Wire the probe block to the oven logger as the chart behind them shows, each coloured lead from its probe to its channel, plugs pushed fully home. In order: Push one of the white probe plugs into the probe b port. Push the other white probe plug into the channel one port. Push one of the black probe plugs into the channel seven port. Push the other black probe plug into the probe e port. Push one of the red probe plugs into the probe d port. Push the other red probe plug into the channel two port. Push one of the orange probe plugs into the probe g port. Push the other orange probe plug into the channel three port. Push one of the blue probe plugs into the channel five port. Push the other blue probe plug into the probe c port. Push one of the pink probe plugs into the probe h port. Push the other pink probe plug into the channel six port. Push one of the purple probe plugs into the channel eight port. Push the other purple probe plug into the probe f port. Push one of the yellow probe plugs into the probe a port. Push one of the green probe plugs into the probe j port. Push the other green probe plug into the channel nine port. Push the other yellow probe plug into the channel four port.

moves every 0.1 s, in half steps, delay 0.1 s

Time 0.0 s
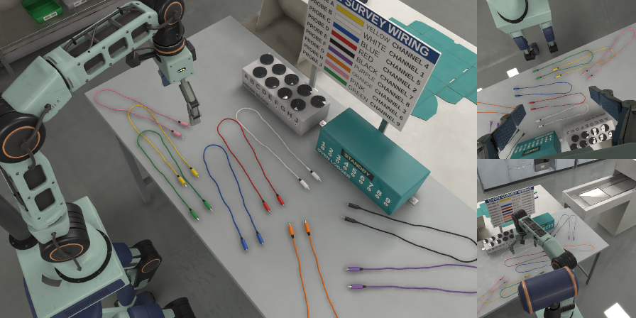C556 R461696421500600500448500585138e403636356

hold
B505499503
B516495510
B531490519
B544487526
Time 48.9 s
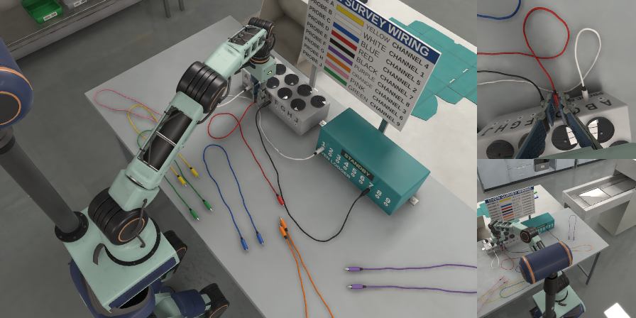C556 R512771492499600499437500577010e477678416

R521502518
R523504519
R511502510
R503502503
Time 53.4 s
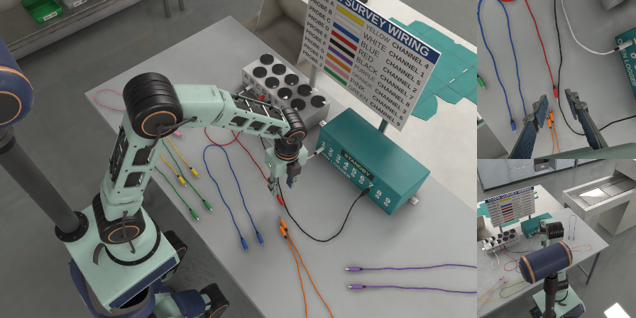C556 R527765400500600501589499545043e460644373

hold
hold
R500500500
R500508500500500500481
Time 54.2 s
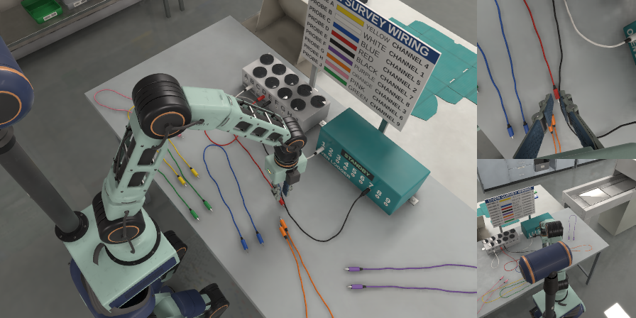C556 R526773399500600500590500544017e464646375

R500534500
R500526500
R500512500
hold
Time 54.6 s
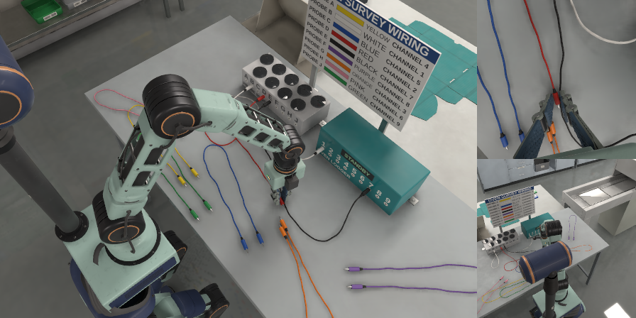C556 R526778400500600500590500544017e467648376

R500502500500500500483
hold
hold
R500500500
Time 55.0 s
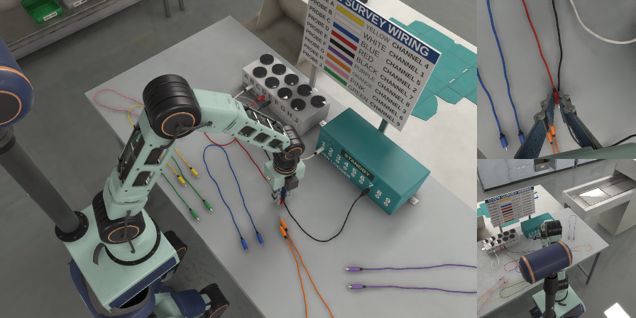C556 R526778400500600500590500544011e467648376

hold
hold
hold
R500476500
R502452501500494500500
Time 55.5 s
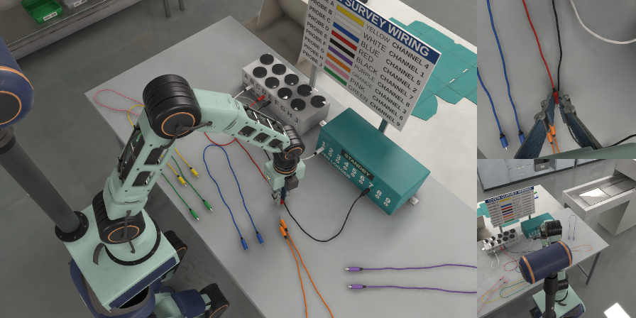C556 R526778400500600500590500544011e466647376

R514442515500470500500
R528448528498442500500
R540466538498422500500
R543488543500412500500
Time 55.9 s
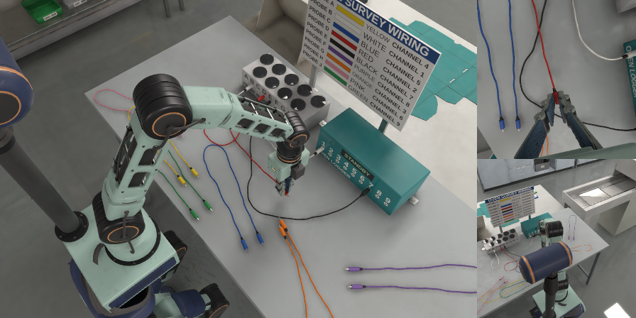C556 R531766404500600500571500570011e465646375

R543500543500412500500
R544500545500410500500
R543498543500410500500
R543500543500408500500e545532497
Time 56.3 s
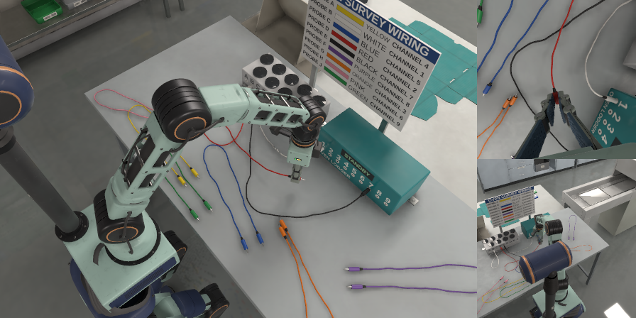C556 R540765414500600499511501599011e475653377

R543500543500410500500
R546502544502414500500
R546514544502432500500
R545524540501456498500
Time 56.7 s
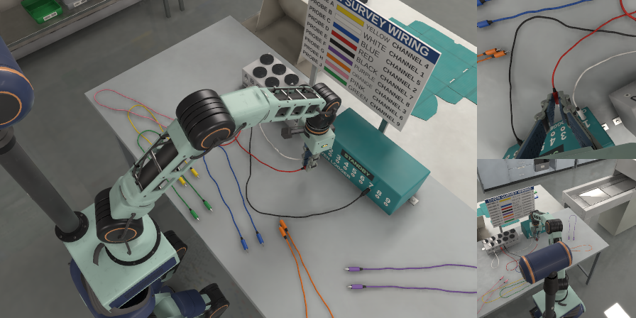C556 R550765423499600500448500585011e486662378

R537518532500480498500
R526506522
R513502511
hold
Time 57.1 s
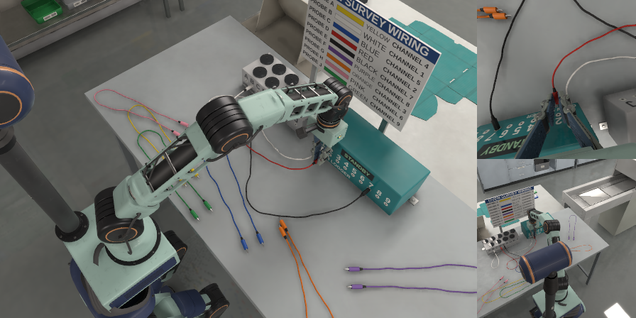C556 R557769429500600499437500577011e491668381

hold
hold
R506502499502500500500
R512504499
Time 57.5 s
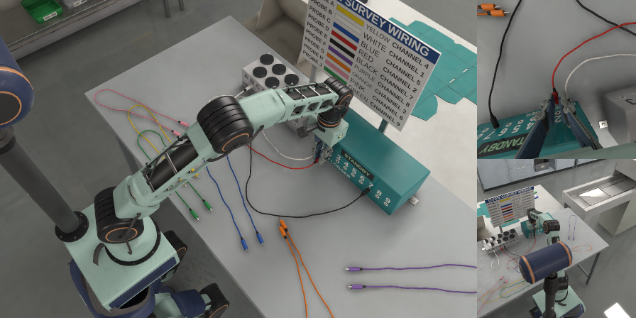C556 R557769430500600500437500577011e491668381

R515504501
R513504503
R509504504
R507502504
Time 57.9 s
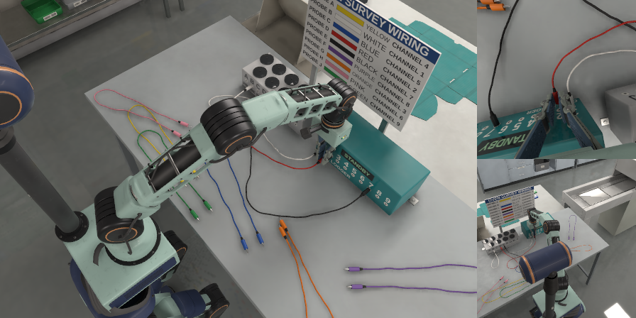C556 R560770430500600500437500577011e493670382

R507500504
R510500506
R513500509
R513500511
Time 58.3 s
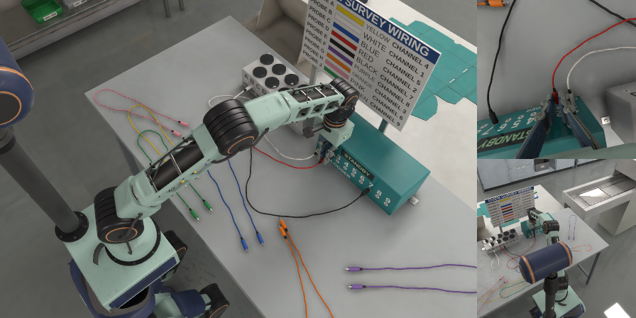C556 R562770431500600500437500577011e494673383

R511500510
hold
hold
R513500511
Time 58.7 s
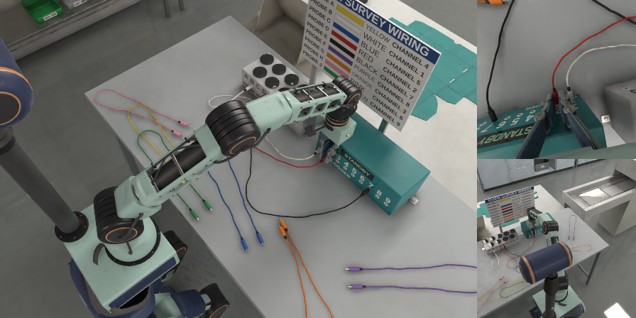C556 R562770432499600500437500577011e494673384

R518500516
R523500519
R521500518
R513500511
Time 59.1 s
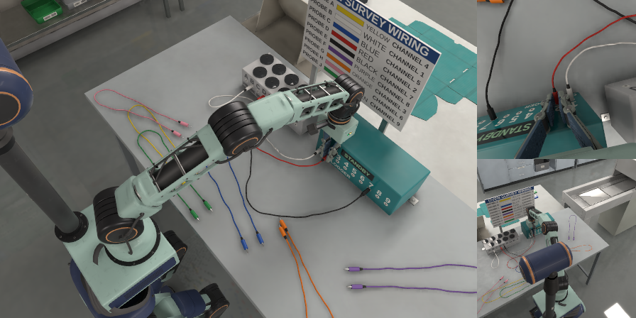C556 R564770432498600498437500578011e496677386

R505500505
R503500503
hold
hold
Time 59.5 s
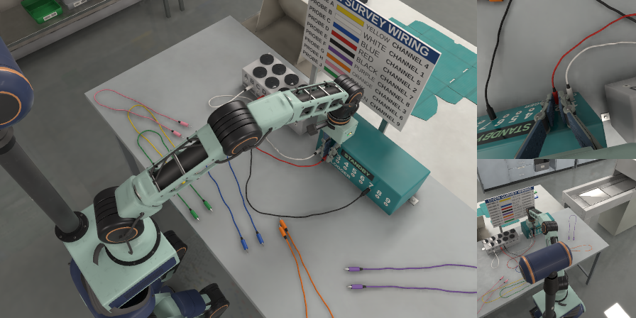C556 R564770433500600500437500577011e495675385

R500500500500500500500
hold
hold
hold
R500502500500500500510
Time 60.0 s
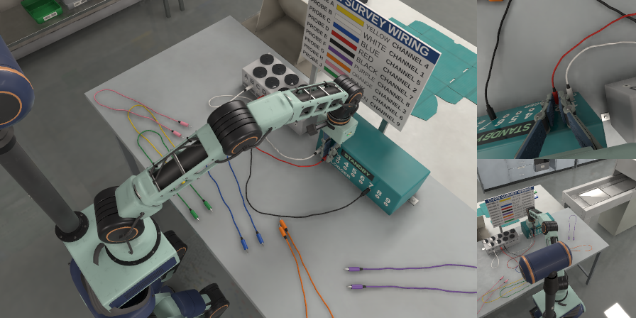C556 R564770433499600500437500578011e495675385

R500502500500500500508
hold
hold
R500498500
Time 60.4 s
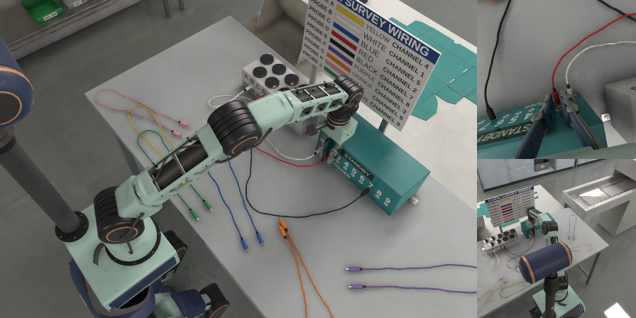C556 R564770432499600499437500578019e495675385

R493478496501500498500
R482456486501498498503
R460452462502492500500
R442462438500482500509
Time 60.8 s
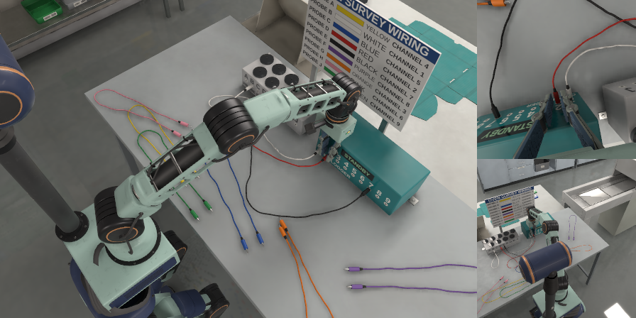C556 R561764430501600500436500576021e490666380

R435478419500460500500
R439492410500436502505
R444502407499426502500
R446506406498422500505
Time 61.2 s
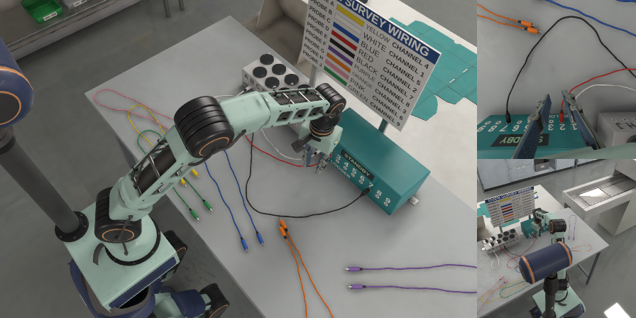C556 R547760412501600501413500549032e478653366

R444504405498420500500
R444504405499422502505
R444504405499422502500
R447506408498424500500
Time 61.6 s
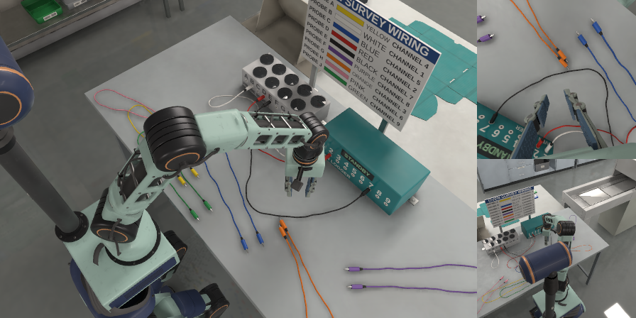C556 R535761391501600501400501490042e465645354

R461516431498442500500e469488466
R476528461499464502500
R491524482499482502500
hold
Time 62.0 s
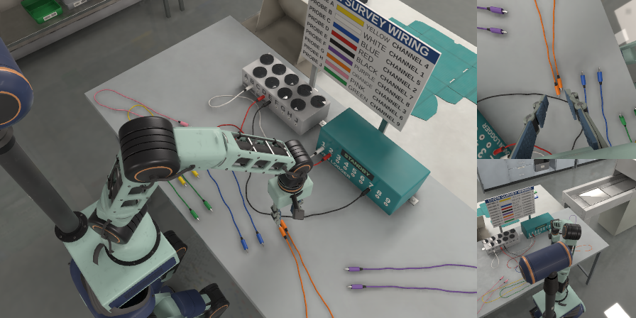C556 R527766378500600501411501454042e462644349

hold
hold
R495512514498502500486
R490526527498504500474
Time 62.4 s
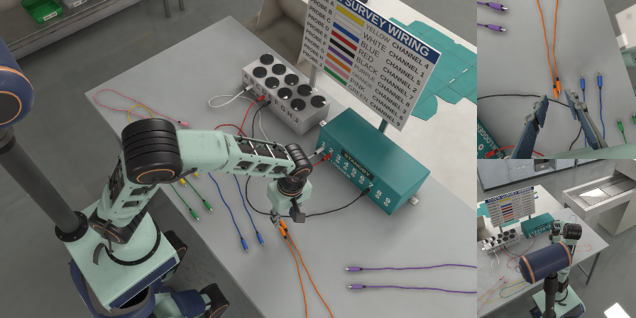C556 R527766378500600501411501453042e463644350

R489534531500504500500
R490536527500504500500
R494534516
R498530507
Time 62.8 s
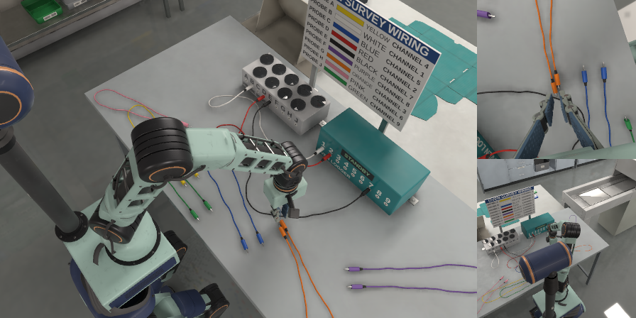C556 R525774384500600500410500456016e468647352

R500522500
R500512498
R501504496
R504500491
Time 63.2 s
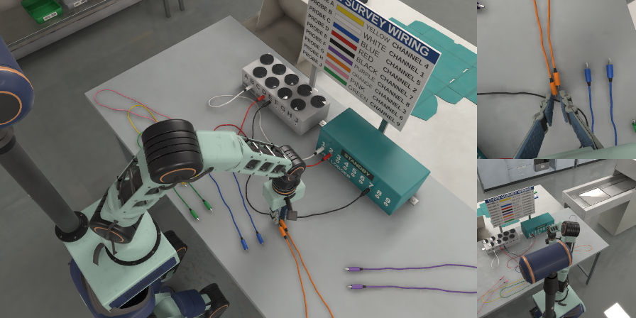C556 R525778384500600500410500456016e470648351

R508500484
R511500477
R512500474
R511502477
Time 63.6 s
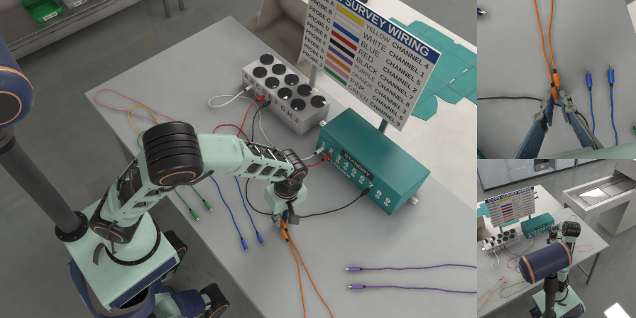C556 R527778380500600500410500456016e470648349

R507502486
hold
hold
hold
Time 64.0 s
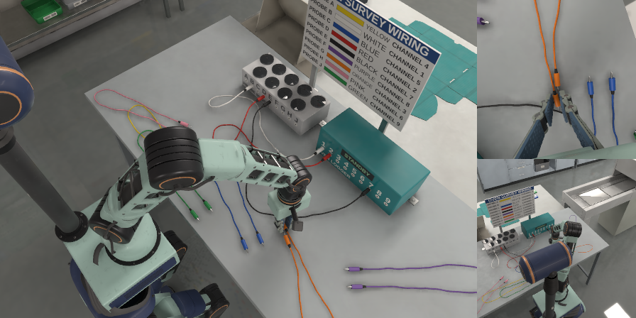C556 R528778377500600500410500456016e470649349

hold
hold
hold
R502504501500502500500
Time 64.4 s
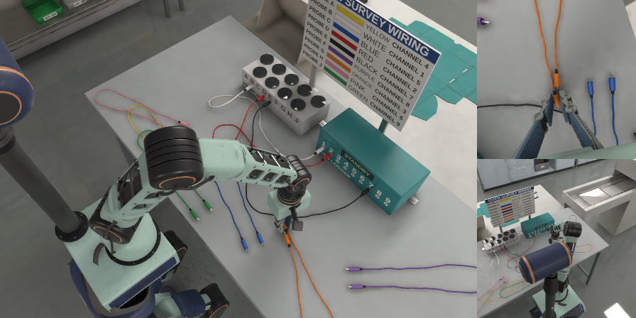C556 R528778377500600500410500456016e470649349

R503508503500504500484
R500508502
R500502500
hold
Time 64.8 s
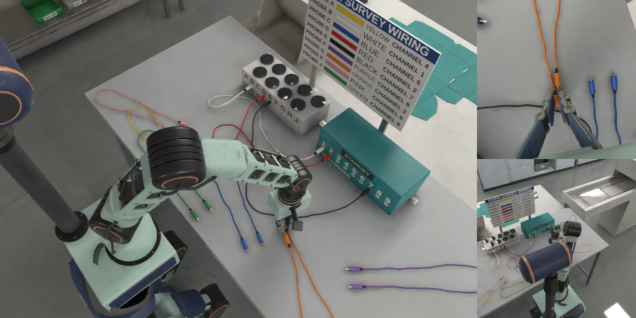C556 R528779378500600500409500458011e471649349

hold
hold
R500478500
R499454504500502500500
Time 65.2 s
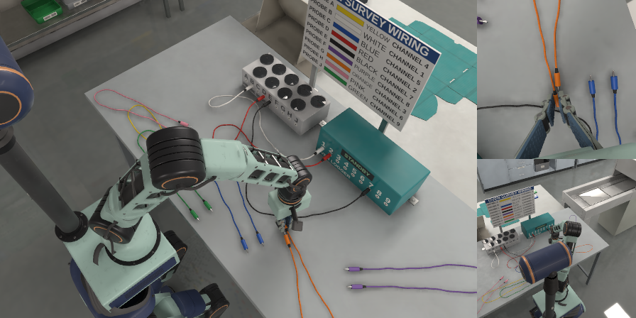C556 R528779378500600500409500458010e470648349

R496438526500510500500
R494440551500522500500
R490464577500532500500
R487488596500540502500
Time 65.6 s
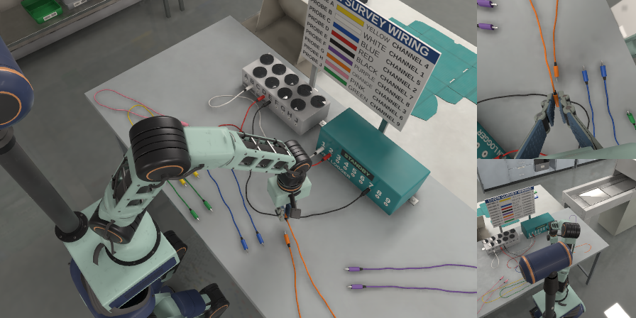C556 R527766386501600500405501469010e464644354

R486500602500544502500
R486500604502544500500
R486500604502544500500
R485498605502546500500
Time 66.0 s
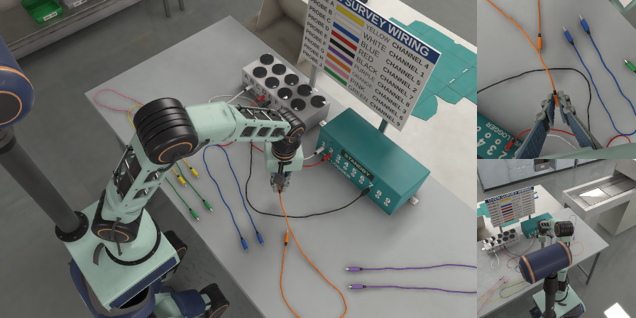C556 R524766408500600500400500501010e468646365

R486498602500544500500
R486498602502544500500
R486500602502544500500e518522549
R485500605502544500500e519524553
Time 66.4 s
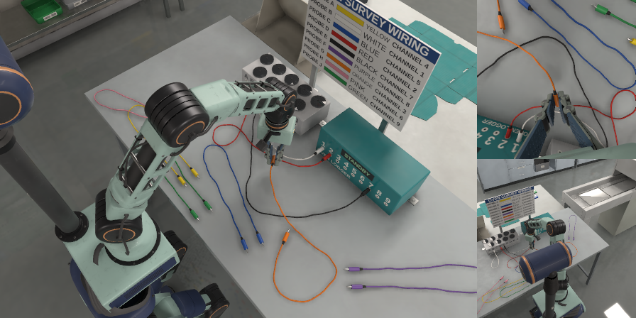C556 R521765431500600500406500535010e471650377

R486500602502544500500
R486500604502546500500
R486500602502544500500
R492504595502540500500
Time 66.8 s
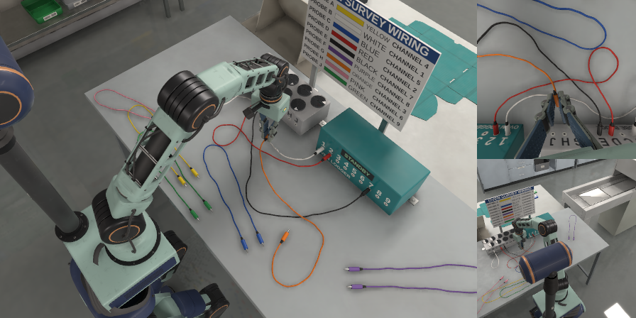C556 R517765454500600500423500564010e474657391

R506516577502528500500
R519528553500514500500
R525524535
R524510523501502498500
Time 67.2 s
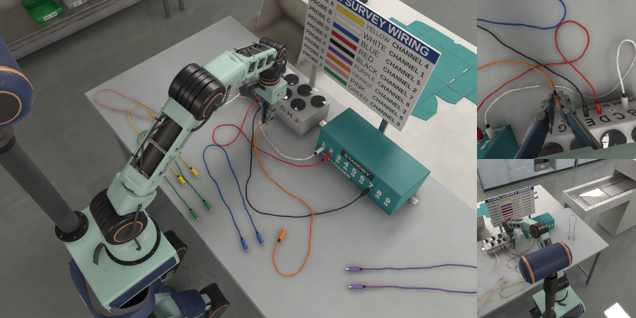C556 R519769469499600499436500577010e478666401

R515502511
hold
hold
hold
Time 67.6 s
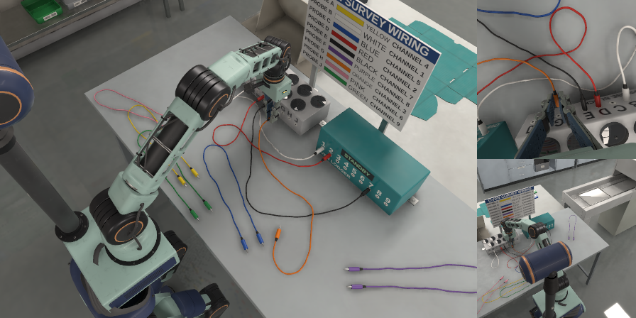C556 R521770471500600500437500577010e478667402

hold
hold
hold
hold
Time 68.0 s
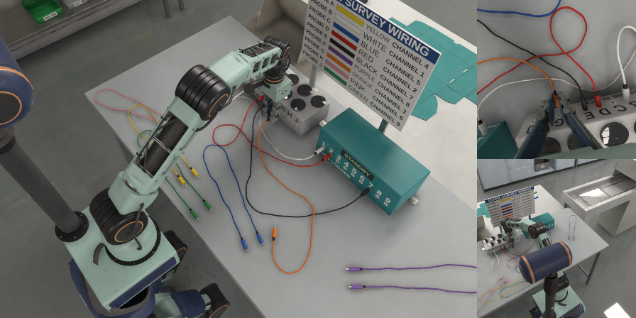C556 R521770471500600500437500577010e478667402

R504500499
R510502498
R512504499500500502500
R511504501
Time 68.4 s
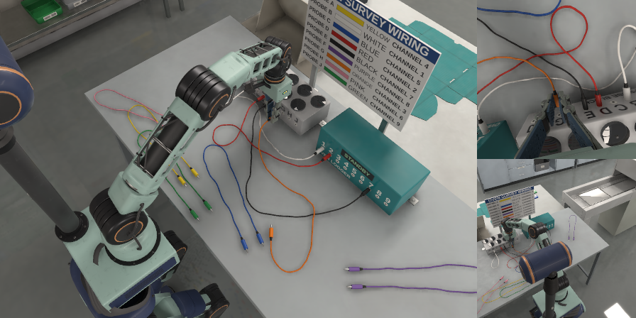C556 R523770471500600500437500577010e480668402

R507502502
R507500502
R507498504
R510500506
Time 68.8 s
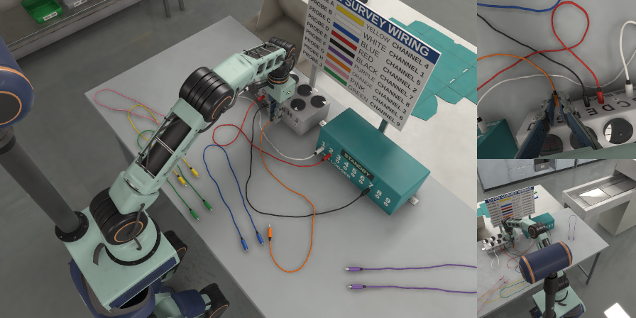C556 R525771471499600500437500577010e480669403

R511500510
R513500511
R515502513
R518502514
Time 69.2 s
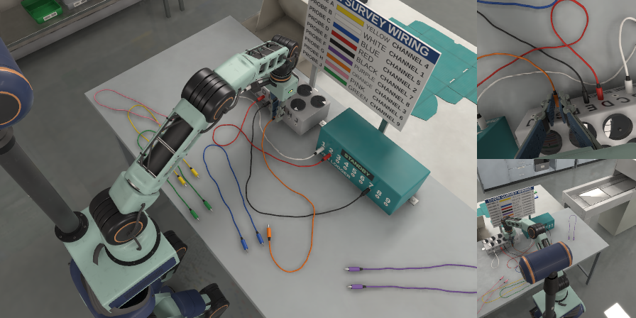C556 R527771473499600500437500577010e482672405

R521502518
R523502517
R510502508
R502502500
